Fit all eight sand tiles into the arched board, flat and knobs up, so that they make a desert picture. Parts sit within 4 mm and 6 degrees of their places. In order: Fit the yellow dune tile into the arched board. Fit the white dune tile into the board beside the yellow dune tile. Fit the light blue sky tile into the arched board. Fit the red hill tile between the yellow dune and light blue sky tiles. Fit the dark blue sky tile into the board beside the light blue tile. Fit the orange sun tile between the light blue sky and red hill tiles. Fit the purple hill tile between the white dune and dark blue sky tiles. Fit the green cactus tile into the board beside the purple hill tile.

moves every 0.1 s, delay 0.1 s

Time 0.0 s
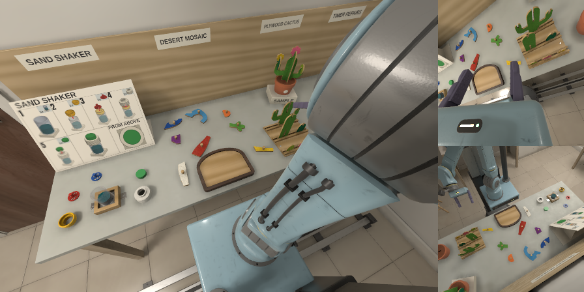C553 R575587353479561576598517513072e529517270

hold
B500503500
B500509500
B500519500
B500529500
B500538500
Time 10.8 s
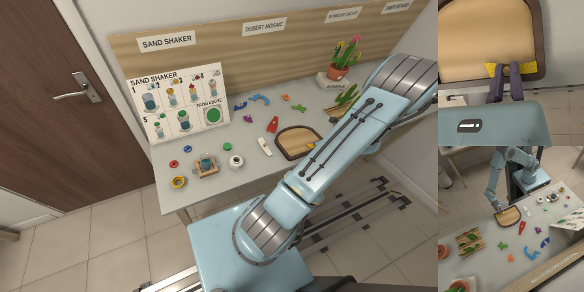C553 R615657374476577558592500538012e589550322

hold
R500501500499500500513
hold
hold
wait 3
R502493499
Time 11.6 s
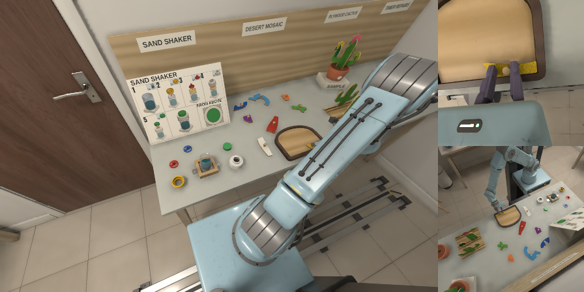C553 R615657374476578558592500538025e588550323

R502486498
R495481498500496500500
R485482499500491500500
R472487500500486500500
R461494500500484500500
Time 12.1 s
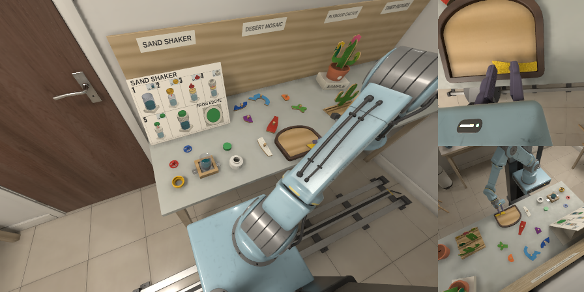C553 R613650373472578556590500544025e585545320

R457498501500483500500
R455499500500482501500
R456500500500482501500
R456500500500483500500
R457500500500483500500
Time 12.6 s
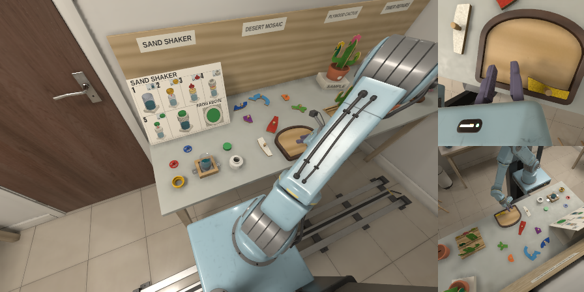C553 R592648373457578546573500568025e578541322

R457500500500483500500
R456501500500483500500
R457503500500483500500
R465505500500485500500e494502508
R471507500500488501500
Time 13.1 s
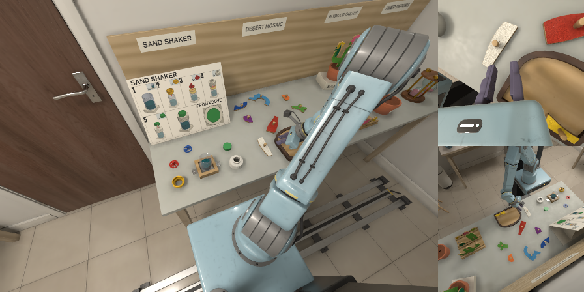C553 R566649373444578528545499589025e570539325

R481508501500493501500
R489509501500496500500
R495507501
R497504501
hold
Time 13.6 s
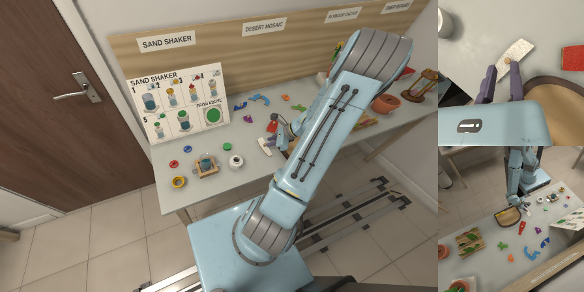C553 R556653373441578521532500595025e570542329

R500501500
hold
hold
hold
R498502500
R496506501
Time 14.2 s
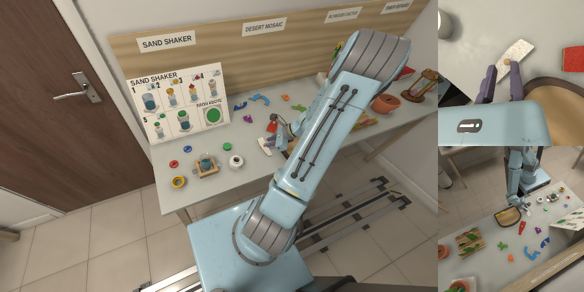C553 R556654374441578521533500595025e570542330

R495511502
R494513502
R495511501
R497507500
R499504500
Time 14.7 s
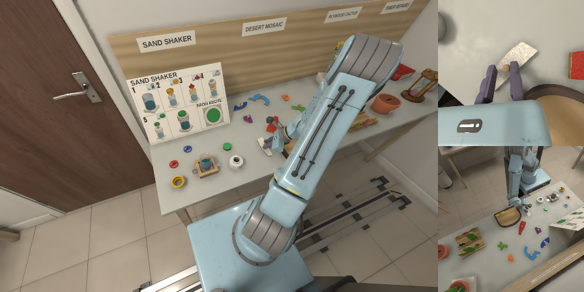C553 R553659374440578521533500595025e571545333

R499503500
hold
hold
hold
R500500501500500500485
hold
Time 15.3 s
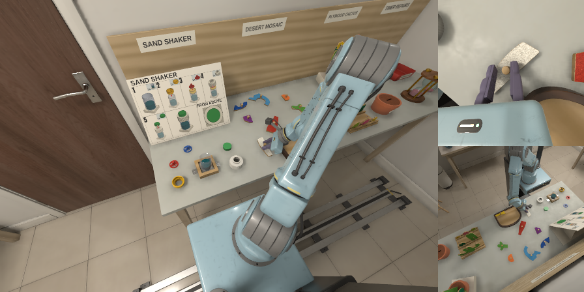C553 R553660374441578521533500595025e571546334

R500500500
hold
R500500500500500500497
hold
R500496500500500500497
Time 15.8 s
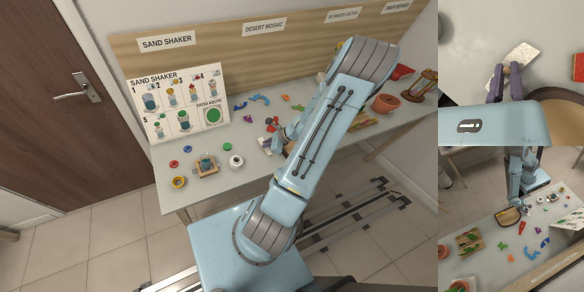C553 R553660374441578521533500595012e571546334

R500489500
R501484500500503500500
R502483500500507500500
R504483500500512500500
R508483500500516500500
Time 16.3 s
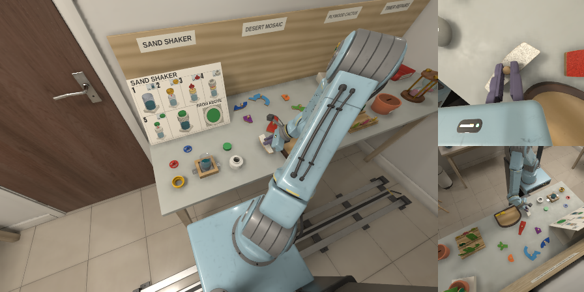C553 R553655374442578524537500593012e568542330

R512486499500518500500
R516489497500518500500
R519492496500518500500
R520494496500519500500
R520496496500518500500
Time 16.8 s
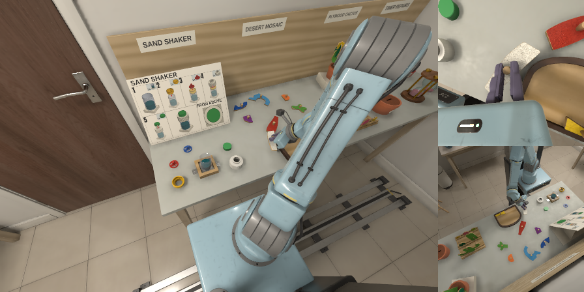C553 R561647373453578541566500575012e565535322

R522497495500519500500
R522498495500518500500
R521499495500518500500
R521500495500519500500
R522500495500519500500
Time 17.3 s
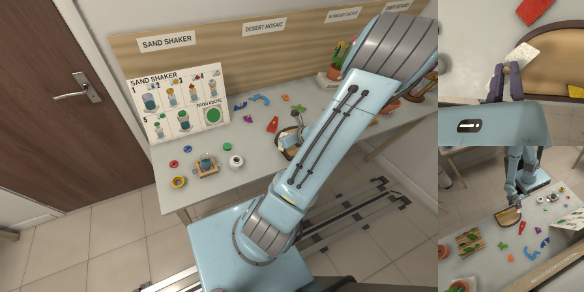C553 R572646371469578555588500548012e565533317

R522500495500518499500
R521500495500518499500e500498495
R521501494500518500500
R522500494500519500500
R521502495500519500500
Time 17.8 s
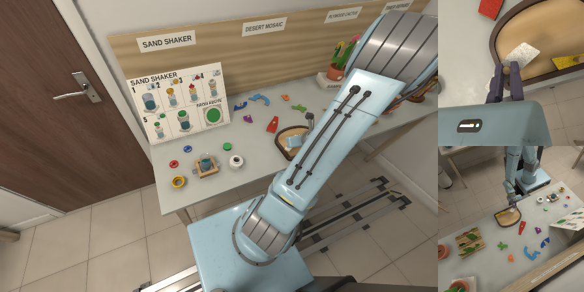C553 R584646368491578562599500515012e565532315

R519505495500518500500
R516508495500516500500
R510511497500514499500
R505512498500511499500
R502511499500506500500
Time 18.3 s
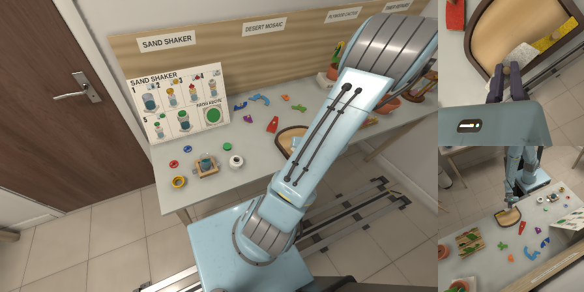C553 R593649365511578562598500482012e564533319

R501508500500503500500
R500506501
R499504500
hold
R500500500
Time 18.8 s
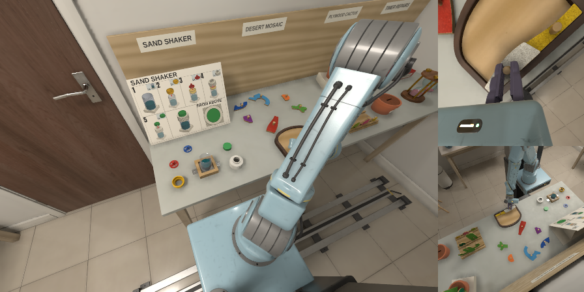C553 R594654365515578561597500476012e565536324

hold
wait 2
R500503500
R499505501
R499506501
R500505500
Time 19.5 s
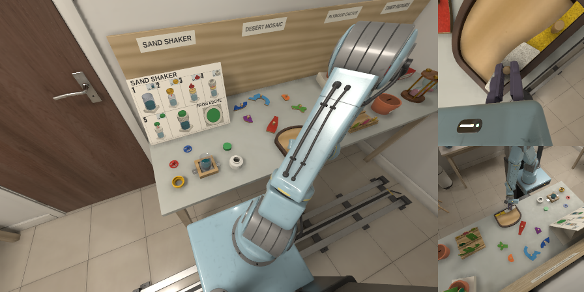C553 R594655365515578561597500476012e565537326

R500505500
R500504500
R500503499500499500500
R501502499
R501501499500499500500
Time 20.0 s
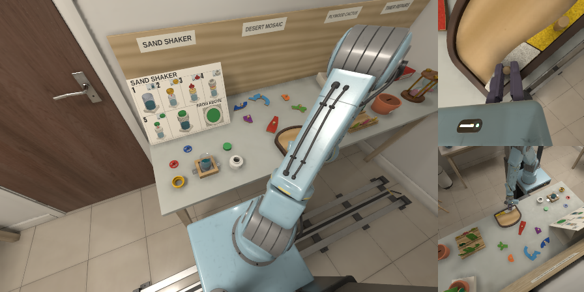C553 R594657365514578561597500477012e566539328

hold
hold
R500501500
hold
hold
R500501500500500500513
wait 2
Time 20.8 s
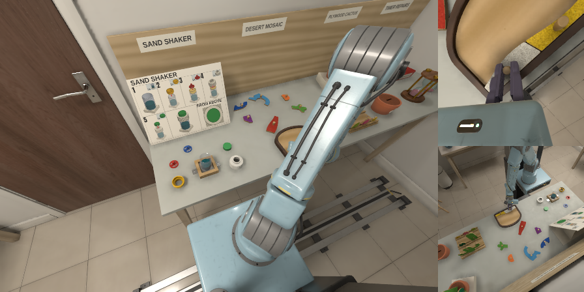C553 R594657365514577562597500477012e567539328

hold
hold
hold
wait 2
R501494499
R501487499499500500500
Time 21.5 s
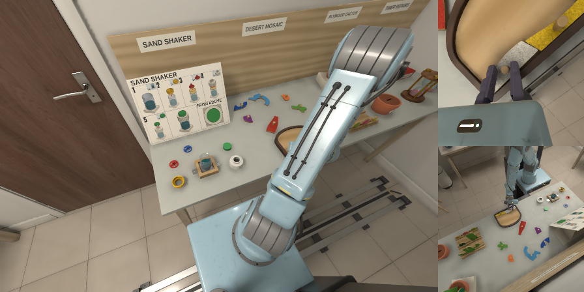C553 R594657365514578562597500478025e567539327

R499482506497501500500
R495481518494502501500e484485485
R490487531492503502500
R487495542491504502500
R483500548491504502500
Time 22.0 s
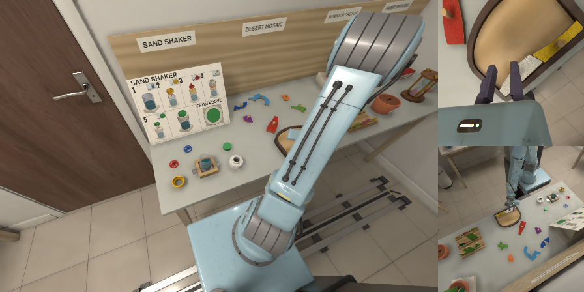C553 R591649374514583553597500474025e561533322

R483500548492504502500
R484500547494504502500
R484500548495504502500
R484500548497504501500
R484500548499504501500
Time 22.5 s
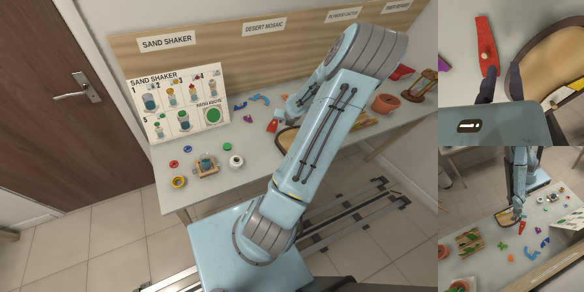C553 R582649401515590541594500467025e565539329

R483501550500504500500
R485500549502504499500
R484500549505503498500e477518529
R484500549506503497500
R484499550508504496500
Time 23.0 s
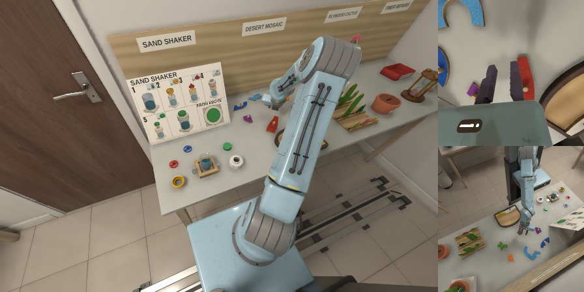C553 R574649429519588543592500460025e561550344

R486499550510504495500
R485500550510503495500
R485501550511503494500
R489503542510503494500
R490505535509502495500
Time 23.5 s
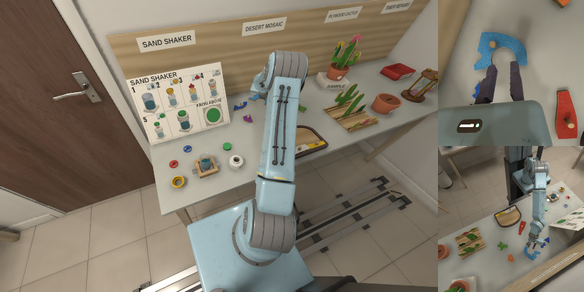C553 R566649456530578556588500453025e544563359

R497507522506501497500
R500508512503500498500
R503506506502500499500
R502505503
hold
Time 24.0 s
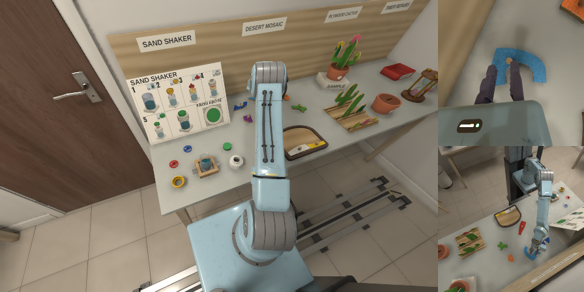C553 R564653465534572561587500451025e537573366

hold
R500500500
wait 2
R502503501
R504506503
R504510505
R504512506
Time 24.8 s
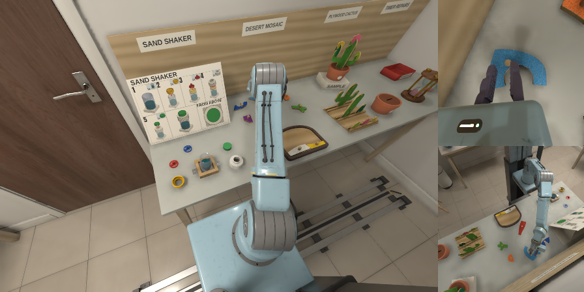C553 R565655465534572561587500451025e537574367

R503510504
R503506502
R501503502
R500503501
R500501500
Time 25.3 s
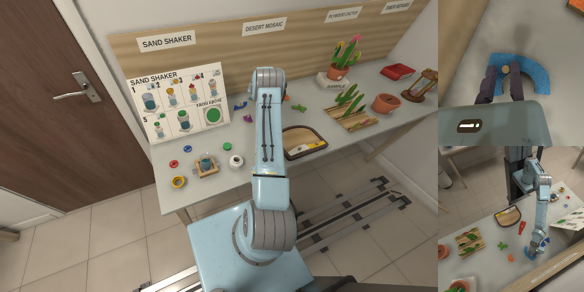C553 R567659467534572561587500451025e538579369

R500500500
hold
hold
R500500500500500500485
hold
hold
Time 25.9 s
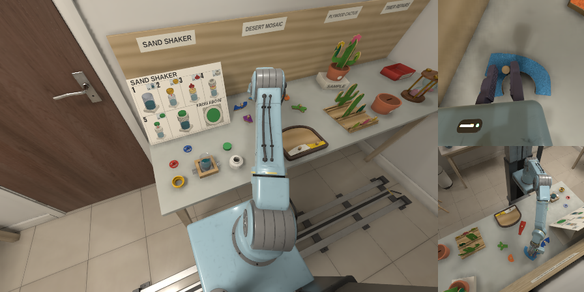C553 R567660468534572561587500451019e538579369

hold
R500496500500500500497
R500489500
R501481498500498500497
R502474495500494500500
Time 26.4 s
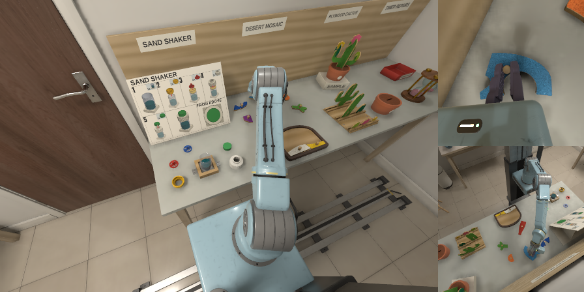C553 R567656467533572561588500452012e539578368

R507474485500491500500
R514480471500488500500
R519488462500485501500
R521494458500485501500
R522498456500485500500
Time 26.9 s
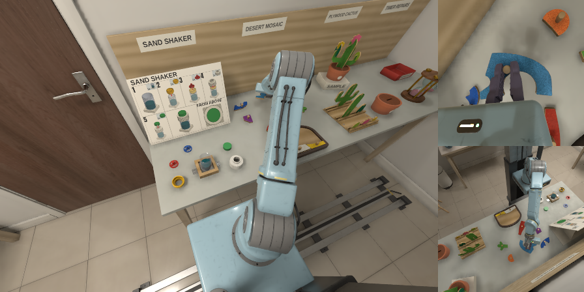C553 R573646454520572567596501471012e548562358

R520499456499485500500
R521500457499485500500e538482472
R522501456500485500500e539486471
R520501456500485501500e537489470
R520501456500485501500e534491471
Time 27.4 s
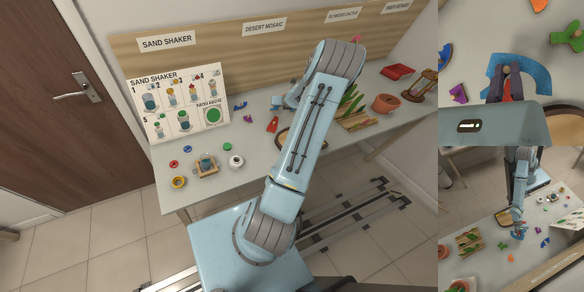C553 R583645432503572570600500497012e564551343

R521501456499485500500e530492472
R521501456499485500500
R521502456500485501500
R521502456500485501500
R519506460500486500500
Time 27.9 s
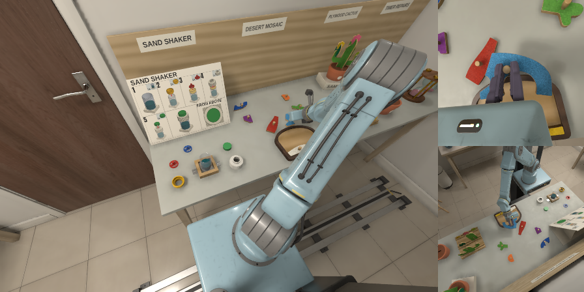C553 R595646406481572567596500527012e579546328

R514512470499488500500
R508517482499491500500
R504516492500495500500
R502512498
R500507500
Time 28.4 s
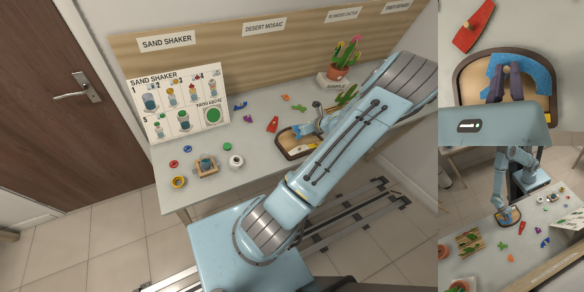C553 R600652395470572563590500543012e588549323

R500504500
hold
hold
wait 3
R500501500
R500503500499499500500
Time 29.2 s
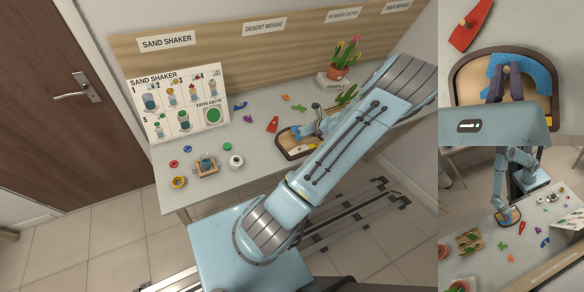C553 R601654395471572563591500543012e589551324

R500504500
R500504500
R500505500
R500505500
R500503501
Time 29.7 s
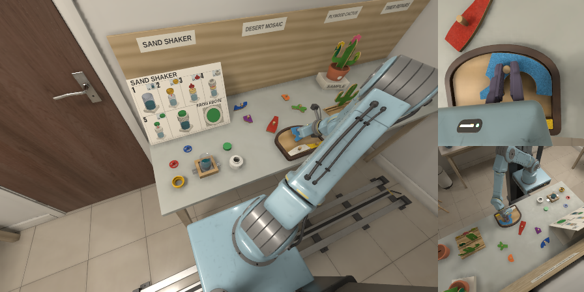C553 R601656395470572562590500543012e590552325

R500501502
R500501502
R500501501
hold
hold
